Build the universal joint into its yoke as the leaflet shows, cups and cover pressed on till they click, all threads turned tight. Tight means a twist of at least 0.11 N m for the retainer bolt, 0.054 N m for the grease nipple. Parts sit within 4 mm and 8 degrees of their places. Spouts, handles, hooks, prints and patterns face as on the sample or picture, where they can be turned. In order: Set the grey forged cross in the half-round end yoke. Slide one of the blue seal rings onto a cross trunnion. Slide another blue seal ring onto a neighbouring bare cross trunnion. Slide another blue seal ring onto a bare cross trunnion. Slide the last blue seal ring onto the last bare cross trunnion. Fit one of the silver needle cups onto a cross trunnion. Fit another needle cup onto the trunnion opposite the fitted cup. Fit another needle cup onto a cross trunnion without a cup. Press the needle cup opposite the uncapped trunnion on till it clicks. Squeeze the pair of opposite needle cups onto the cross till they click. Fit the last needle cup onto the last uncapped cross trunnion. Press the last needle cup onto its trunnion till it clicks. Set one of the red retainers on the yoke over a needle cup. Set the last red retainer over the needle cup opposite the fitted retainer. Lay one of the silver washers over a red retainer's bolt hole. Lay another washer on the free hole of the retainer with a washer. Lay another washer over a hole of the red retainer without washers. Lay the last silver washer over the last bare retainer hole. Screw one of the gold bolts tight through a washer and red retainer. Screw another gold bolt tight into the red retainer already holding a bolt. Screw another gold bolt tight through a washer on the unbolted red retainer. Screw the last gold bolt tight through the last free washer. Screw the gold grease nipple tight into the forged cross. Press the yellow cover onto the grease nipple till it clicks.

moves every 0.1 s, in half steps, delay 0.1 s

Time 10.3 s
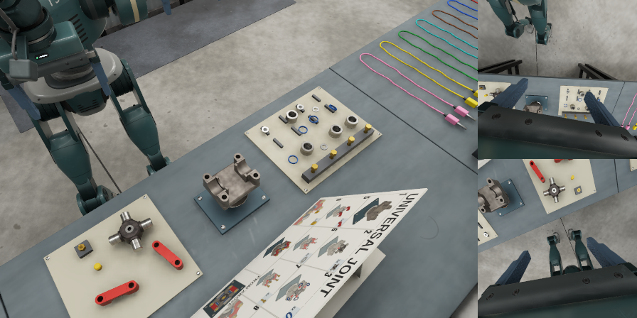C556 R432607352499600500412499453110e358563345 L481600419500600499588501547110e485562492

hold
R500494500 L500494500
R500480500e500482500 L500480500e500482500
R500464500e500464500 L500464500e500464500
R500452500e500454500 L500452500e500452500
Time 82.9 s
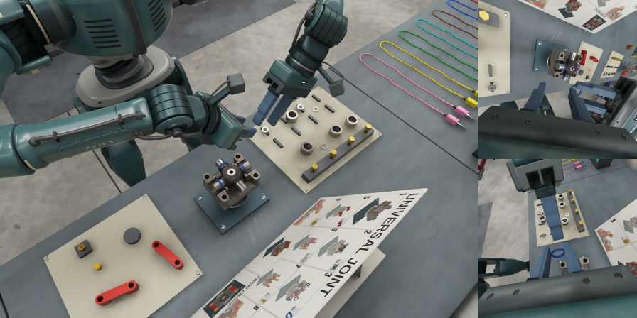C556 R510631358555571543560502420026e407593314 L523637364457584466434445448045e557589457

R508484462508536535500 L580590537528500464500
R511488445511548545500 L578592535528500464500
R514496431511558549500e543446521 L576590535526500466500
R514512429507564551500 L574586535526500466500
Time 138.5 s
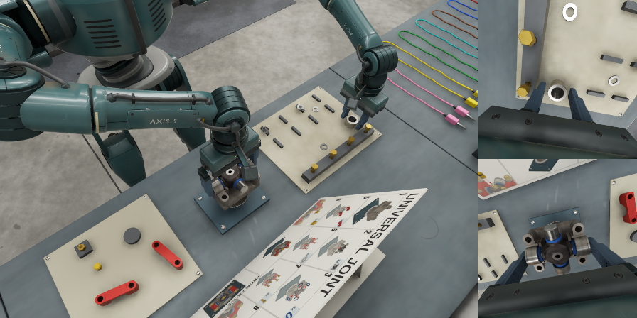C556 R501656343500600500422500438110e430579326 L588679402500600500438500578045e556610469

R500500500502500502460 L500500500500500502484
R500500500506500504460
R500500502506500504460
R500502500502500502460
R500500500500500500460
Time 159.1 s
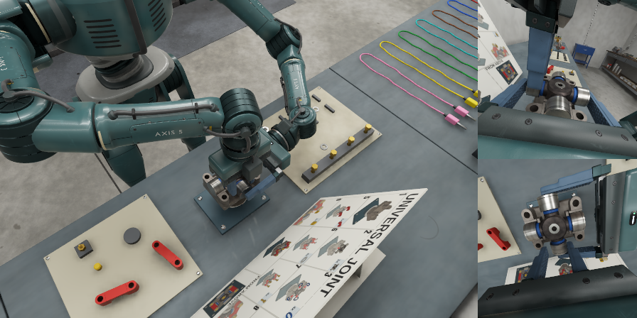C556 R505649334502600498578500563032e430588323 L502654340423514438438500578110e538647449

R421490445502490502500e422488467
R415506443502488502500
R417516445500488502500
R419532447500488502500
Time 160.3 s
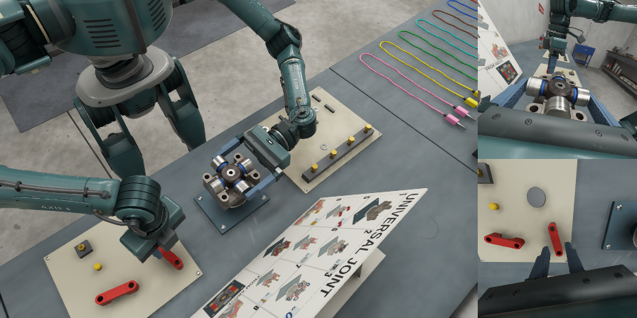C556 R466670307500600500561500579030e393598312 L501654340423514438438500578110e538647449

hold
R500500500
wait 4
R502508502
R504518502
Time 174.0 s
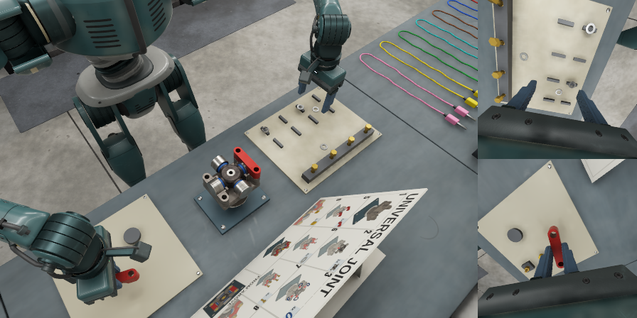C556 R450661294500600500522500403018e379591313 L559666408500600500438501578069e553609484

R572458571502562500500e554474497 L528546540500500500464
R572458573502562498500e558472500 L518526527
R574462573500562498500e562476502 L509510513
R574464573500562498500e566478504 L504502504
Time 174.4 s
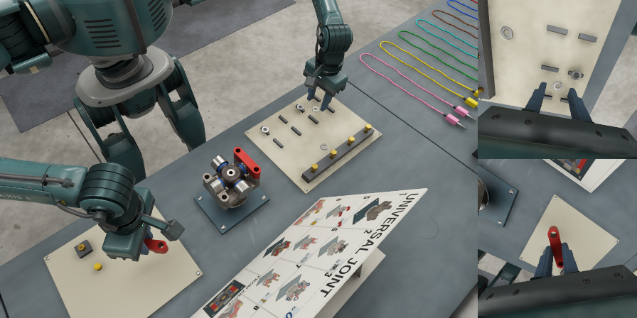C556 R464652308500600500479500402018e391586313 L564674416501600500438501579033e551608489

R574466573502562498500e570478508 L500500500500500498500
R574466573502562498500e575472515 L500500500
R568472568502558500500
R560480560500552500500
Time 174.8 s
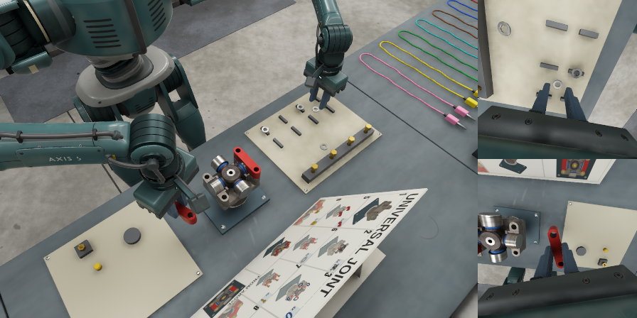C556 R479645324500600500439500421018e406581315 L565675416502600500438501579029e551608489

R543488545500538498500
R528494528500524498500
R513498513
hold
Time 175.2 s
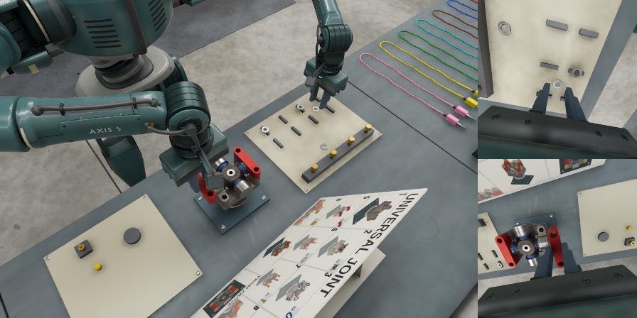C556 R487643332500600500422500438018e413579318 L565674416502600500438501578029e551608489

hold
hold
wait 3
R510502507 L500508500500500502500
R519506515 L502518502
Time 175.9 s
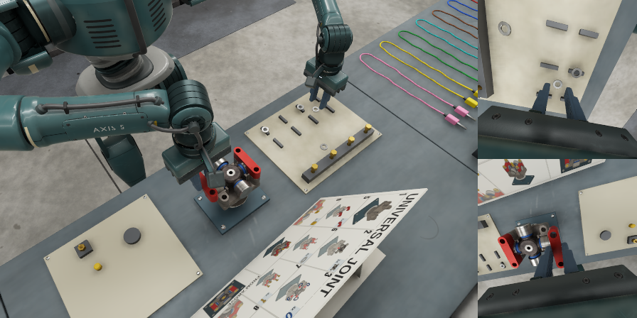C556 R488643332500600500422500438018e414580318 L565675416501600500438501579029e551608489

R527510520 L502526502498500502500
R525514518 L500526502
R515518511 L500524500
R506520504 L500518500
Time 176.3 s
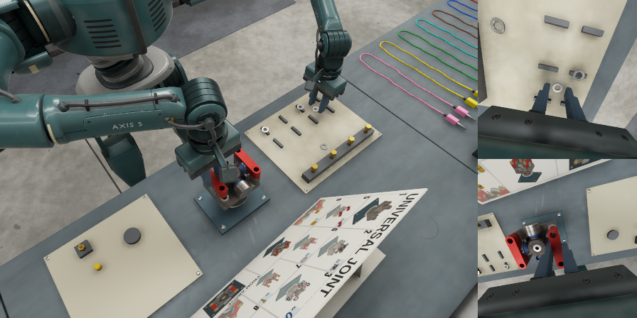C556 R493646336500600500422500438018e419581319 L565680416501600499438501578029e551610489

R502514500 L500510500
hold
R500500500
hold
hold
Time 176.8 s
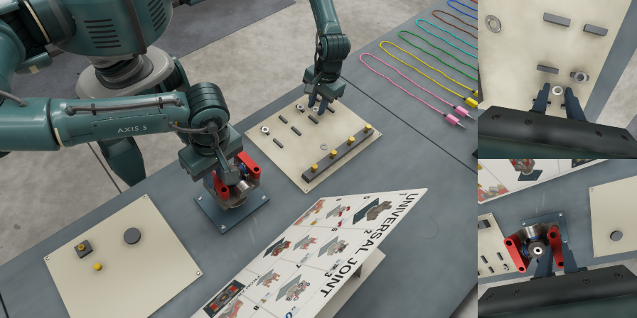C556 R493648336500600500422500438018e420582319 L565681416501600499438501578029e551610489

hold
R500504500
R500508500
R500512500498500500500
R500512500
hold
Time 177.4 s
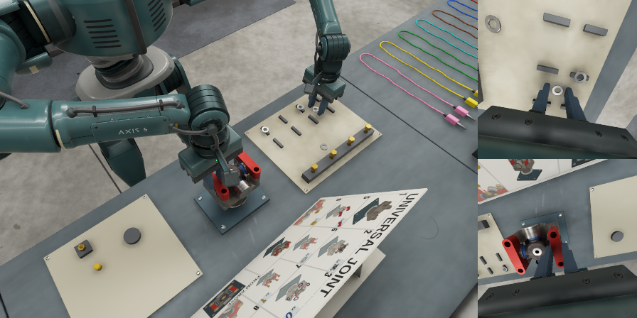C556 R493650336501600499422500438018e420583319 L565681416501600499438501578029e551610489

R500500500
hold
hold
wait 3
R500500500500500500510 L500500500500500500486
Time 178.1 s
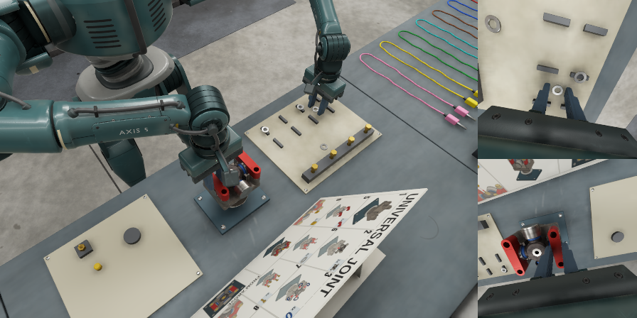C556 R493650336501600499422500438018e420583319 L565681416501600499438501578029e551610489

R498500500500500500509
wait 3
L500500500500500500495
hold
hold
R500490500 L500488500
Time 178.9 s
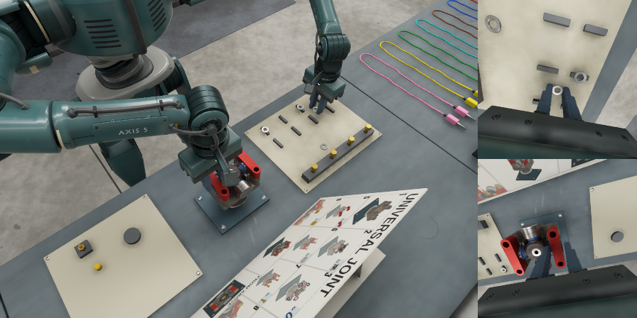C556 R493650336501600499422500437027e420583319 L565681416501600499438501578019e551610489

R496478498 L500472500
R475470486 L500448500
R449470475 L496434496500498500500
R424482461 L478436471500484500500
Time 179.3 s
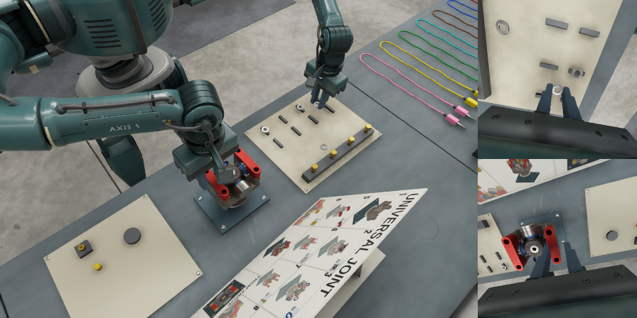C556 R488644333501600499422500438027e414581317 L565672416501600498438502578019e551607490

R411498454e407498478 L457450445500470500500
R405516450e403506482 L444458426502460500500
R405524450e405510488 L441458420500458500500
R405530450502500502500 L439456416500456500500
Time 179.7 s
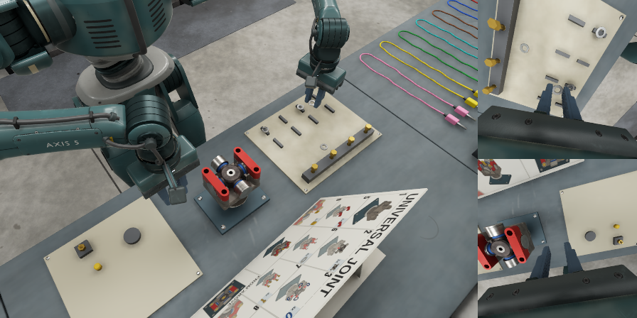C556 R471646325501600499422500438027e399581314 L556663404501600499422501563019e553610482

R407530452 L439458418500456500500
R407532452 L437462418500456500500
R407532452 L437464418500456498500
R413528454 L437464416500456498500e494494395
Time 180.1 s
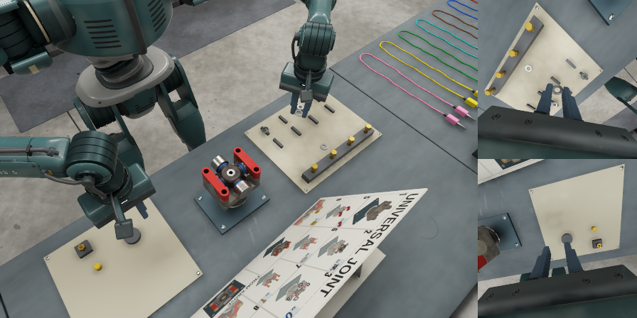C556 R450653313501600500422501437027e374587314 L541654385501600500405501533019e556613457

R422522461500500502500 L437466416498456500500e492474401
R444512470 L437468416498456500500e488460405
R465506484 L437470416498456500500e480462405
R485502491 L437472414500456500500e470466402
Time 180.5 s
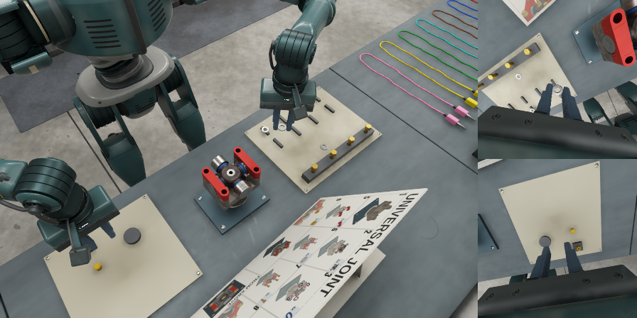C556 R437656307500600500422500437027e363589317 L528647367501600500400501502019e553607436

R494502498 L435476416500456500500e464460406
L435478414498456500500e457464411
L435480414498456500500
L433486412498456500500
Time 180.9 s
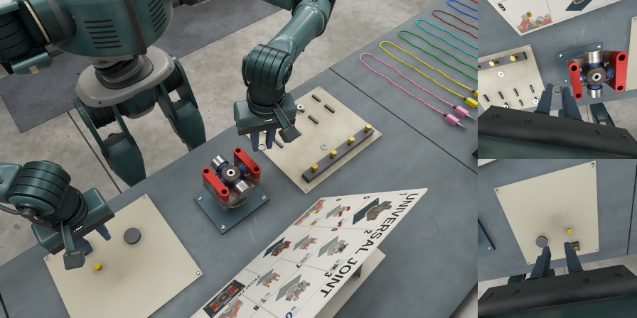C556 R436656307500600500422500437027e363590317 L515642349501600501404501470019e544600417

L435494414498458498500
L439502418498460498500
L446508429498464500500
L461512447498474500500
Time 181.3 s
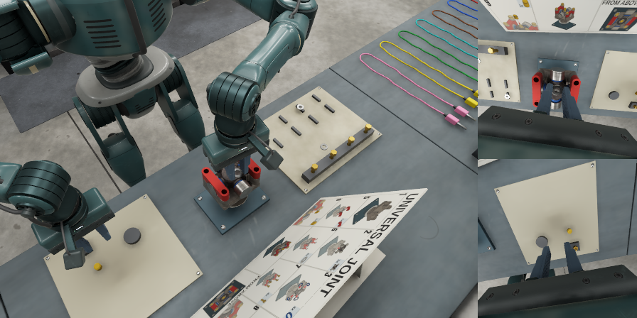C556 R436656307500600500422500437027e363590317 L502642333501600501417501444019e529598401

L478512469498484500500
L491508485
hold
L500500500500500500500
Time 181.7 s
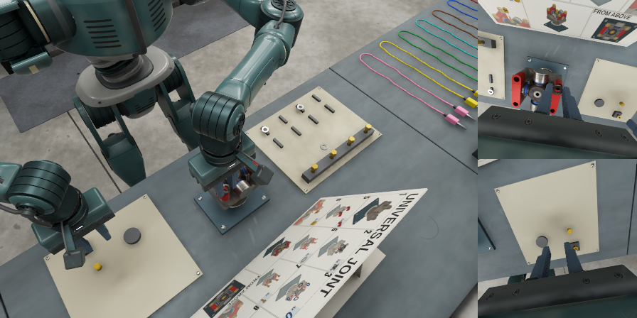C556 R437656307500600500422500437027e363590317 L499644328501600501421501438019e525598397

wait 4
L498504502
L496510502
L496514502
L496514502502498500500
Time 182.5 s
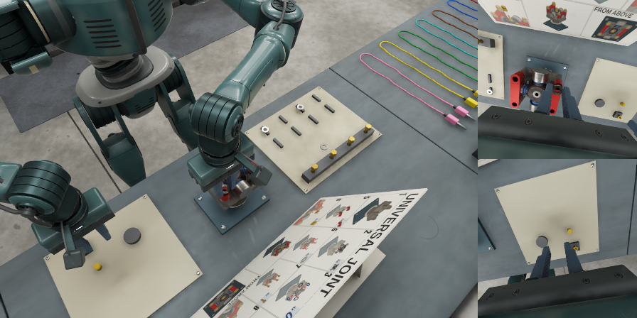C556 R437656307500600500422500437027e363590317 L498645329501600501421501438019e525599397

L496512502
L498508500
L500504500
L500502500
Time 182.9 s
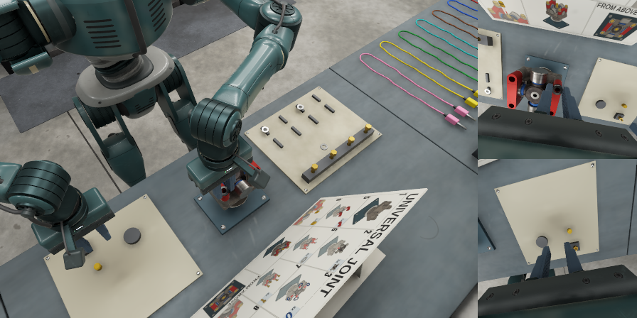C556 R437656307500600500422500437027e363590317 L498647329501600502422502438019e525600397

hold
hold
L500500500500500500510
L500500500500500500509
hold
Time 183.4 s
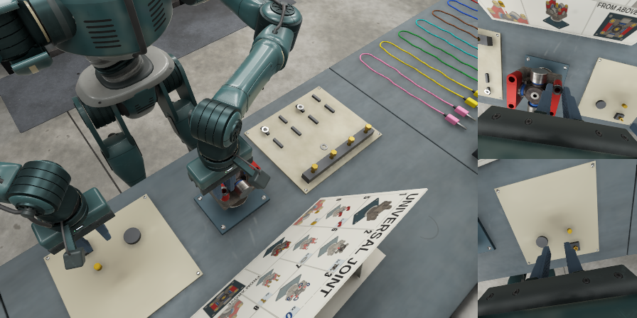C556 R437656307500600500422500437027e363590317 L498647329501600502422502438028e525600397

hold
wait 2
L500492500
L502484504
L515476523
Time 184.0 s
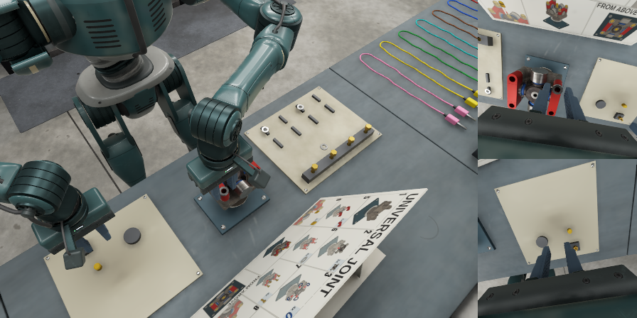C556 R437656307500600500422500437027e363590317 L498646329501600502422502438028e525600397

L531472548
L548478571
L555490586
L558504592
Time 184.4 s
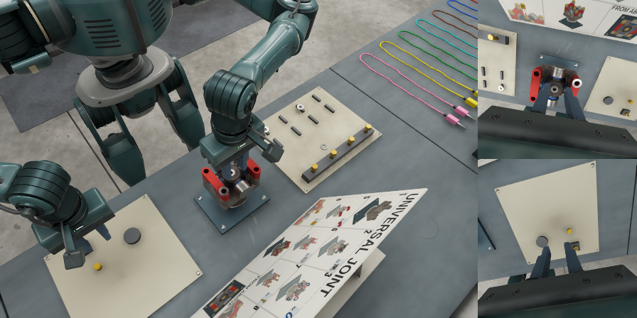C556 R437656307500600500422500437027e363590317 L506641342501600501422501438028e537599408

L558510592
L556516592
L556522592500502502500
L556526592
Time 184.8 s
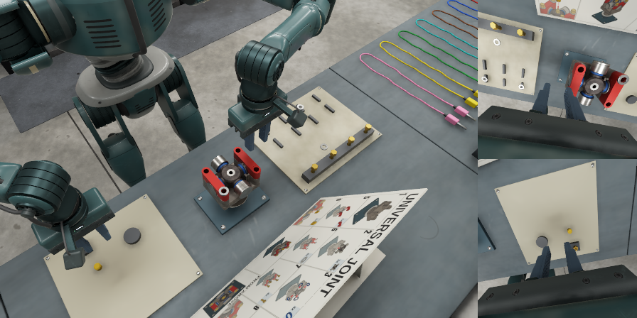C556 R437656307500600500422500437027e363590317 L518644361501600500421501438028e550602427

L557526590
L557528588
L555532588
L555536588
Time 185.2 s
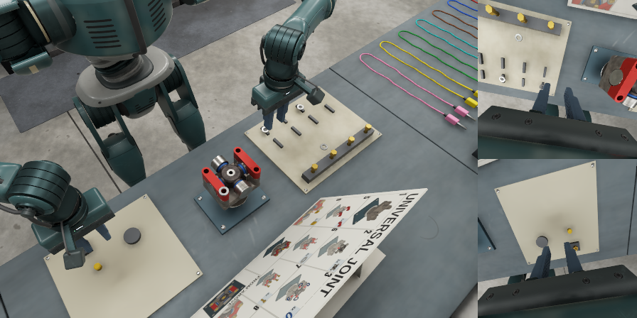C556 R437656307500600500422500437027e363590317 L530650380501600500421501438028e556605449

L555538586
L555540586
L553542583
L551546583500500502500
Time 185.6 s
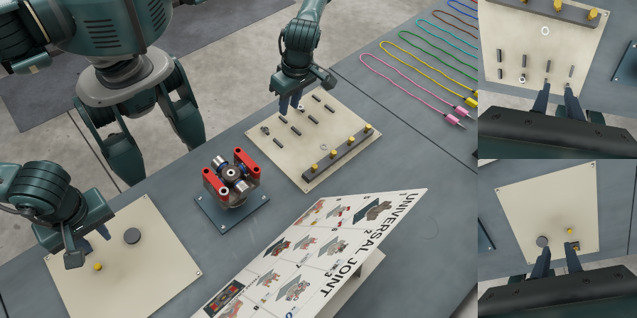C556 R437656307500600500422500437027e363590317 L541659397501600500421501438028e556606471

L549550579
L546552573
L538548560
L527538544
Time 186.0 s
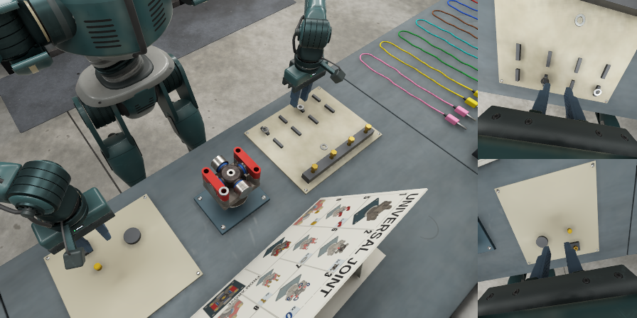C556 R437656307500600500422500437027e363590317 L550669413500600500421500438028e552605487

L518524527
L509512513
hold
hold
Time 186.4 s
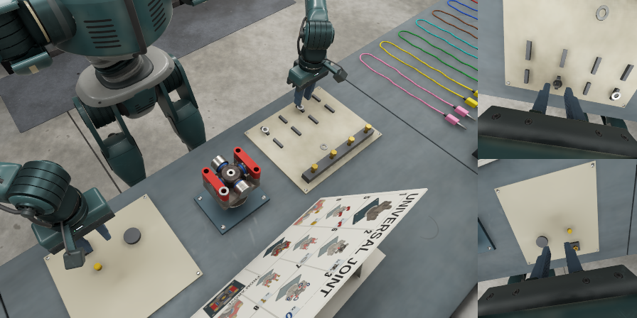C556 R437656307500600500422500437027e363590317 L553672416501600500421501438028e551605490

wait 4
L500508500
L500518500
L500526500
L500526500
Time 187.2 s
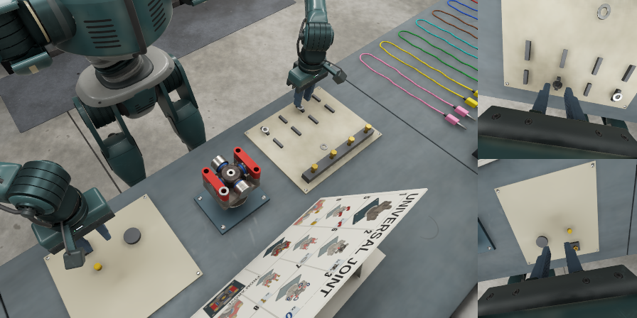C556 R437656307500600500422500437027e363590317 L553675416501600500421501438028e551606490

L498522500
L500518500
L500510498
hold
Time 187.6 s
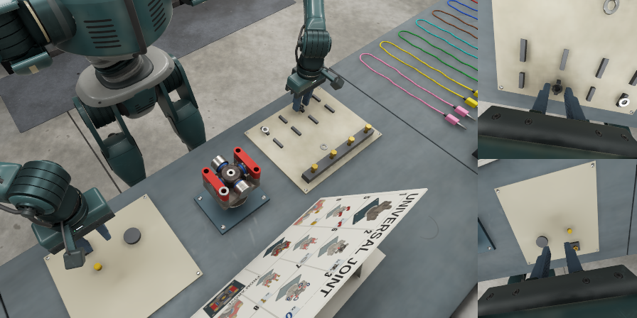C556 R437656307500600500422500437027e363590317 L553679416501600500421501438028e551607489

L500500500
L500500500500500502486
hold
hold
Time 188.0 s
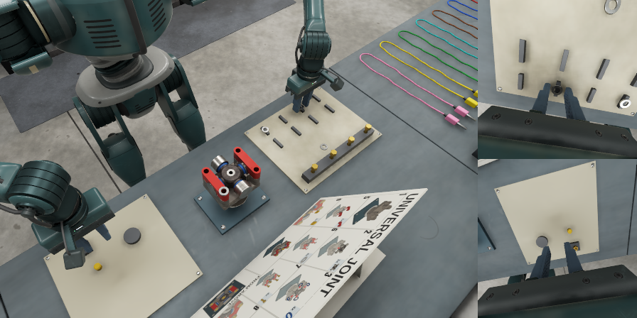C556 R437656307500600500422500437027e363590317 L553679416500600500421500438021e551607489

hold
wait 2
L500486500
L500470500
L500450500
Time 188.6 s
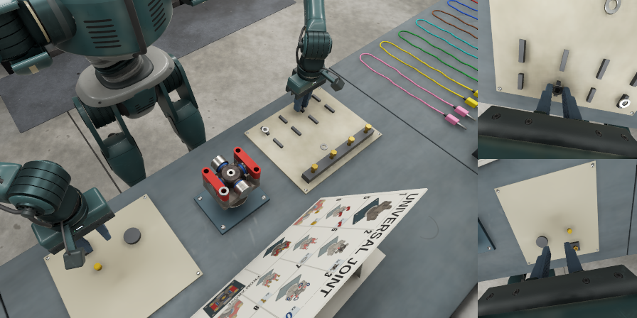C556 R437656307500600500422500437027e363590317 L553678416500600500421500438020e551606490

L496436498
L479432477
L459436451e517498451
L444444432e524498429
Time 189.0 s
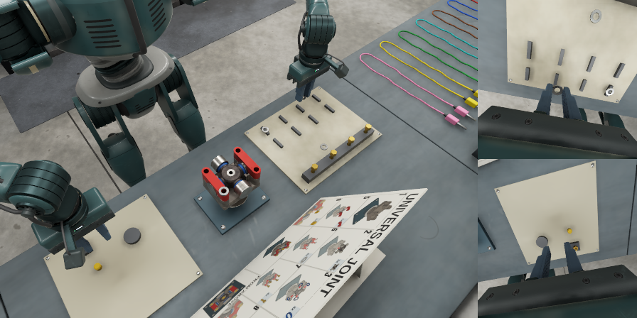C556 R437656307500600500422500437027e363589317 L550665413500600500421500438020e553605486

Re502496500 L438448426e523500415
L435454424500500498500
L431456422
L431460422
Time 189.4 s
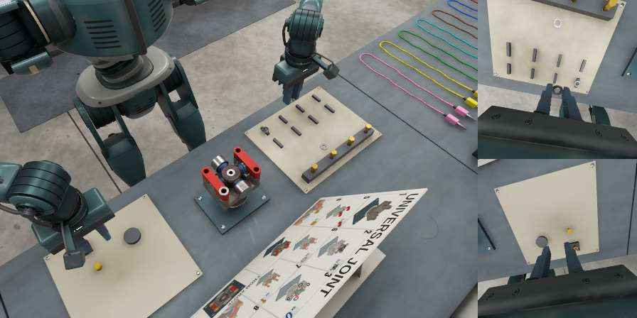C556 R437656307500600500422500437027e363589317 L537654398501600500421500438020e557605467

L431464420
L431466420
L429470417
L429472417
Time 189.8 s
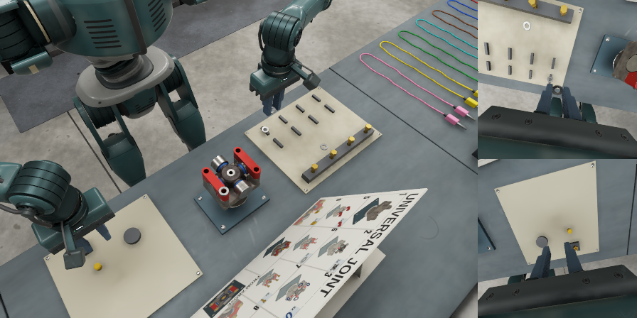C556 R437656307500600500422500437027e363589317 L522647381500600500421500438020e555604444

L427476417
L427480417e462470401
L427486415e456458405
L429490415
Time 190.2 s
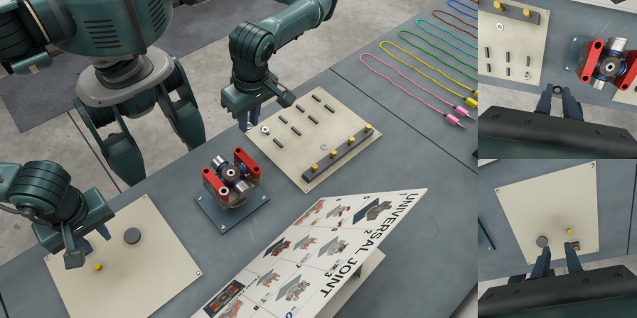C556 R437656307500600500422500437027e363589317 L507642363500600501421500438020e547599422

L427496417
L433506422
L440514430
L457516449
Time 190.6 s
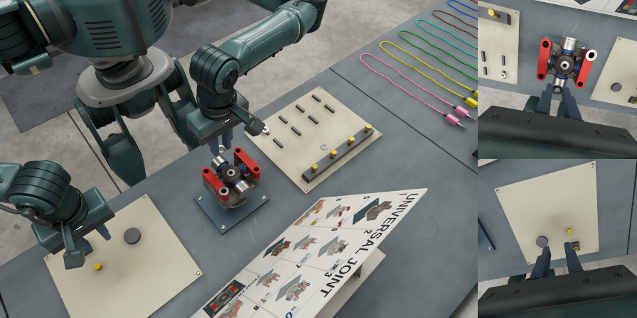C556 R437656307500600500422500437027e363589317 L493642347500600501421500438020e534597405

L474514468
L491510485
L498504496498500500500
hold
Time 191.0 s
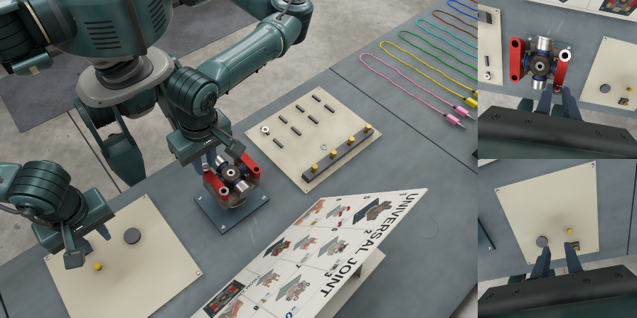C556 R437656307500600500422500437027e363589317 L488644341500600500421500438020e531598402

hold
hold
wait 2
L498508502
L498514502
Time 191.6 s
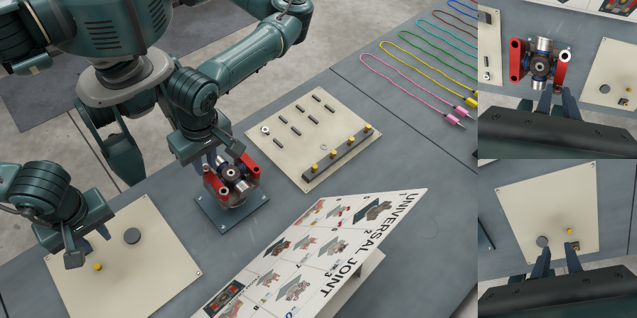C556 R437656307500600500422500437027e363589317 L488645341500600500421500438020e531598402

L498518502
L500514500
hold
hold
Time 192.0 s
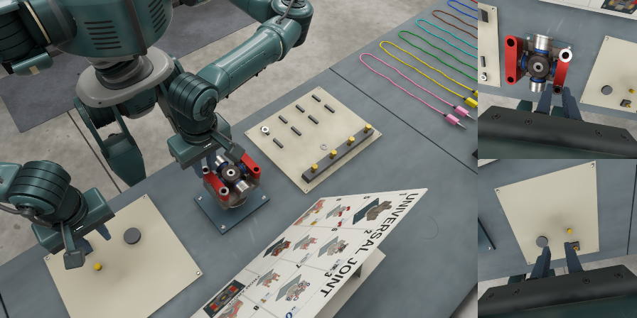C556 R437656307500600500422500437027e363589317 L488647341500600500421500438020e531600402

L500502500
hold
hold
L500500500
hold
hold
L500498500500500500510
L500498500500500500508
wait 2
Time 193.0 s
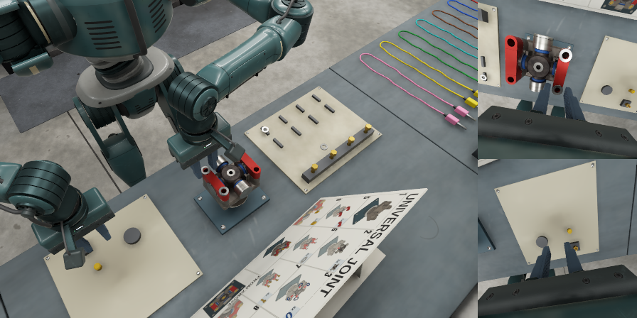C556 R437656307500600500422500437027e363589317 L488647341500600500421500438028e531599402

hold
hold
L500494500
L504484502
L519468509
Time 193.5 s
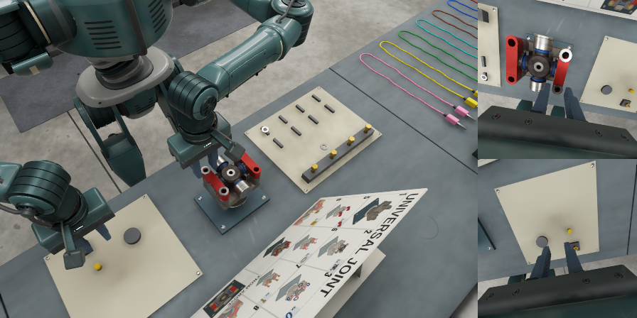C556 R437656307500600500422500437027e363589317 L488646341500600500421500438028e531599402

L543462521
L568472534
L585490543
L593508548
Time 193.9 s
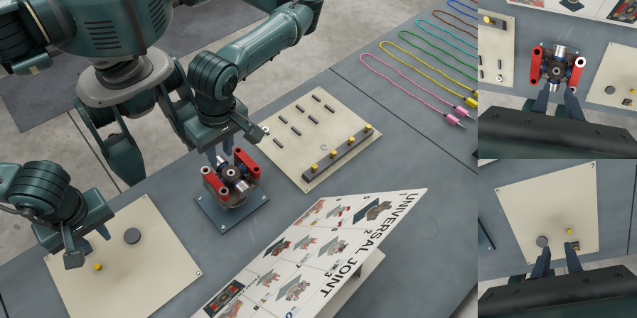C556 R437656307500600500422500437027e363589317 L500640347500600499421499438028e540596411

L593520548
L591530546
L589536546
L587542546
